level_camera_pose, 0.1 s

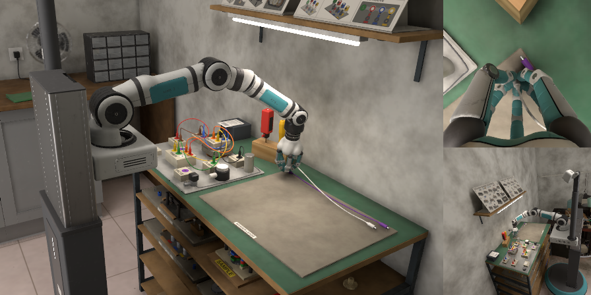R 287 777 1672, -6 98 16, 52 17 -84, 4, tips 0 -14 142, 10 -3 146, 5 7 143, -5 7 143, -11 -3 145. Base. Camera 817, 1 38 92, 100 -2 0
R572694668494598516552517416004t500500500i500500500m500500500r500500500l500500500 B500500500

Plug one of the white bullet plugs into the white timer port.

R572690668494598516552517416029t500523482i458514454m478469463r521470465l540512457
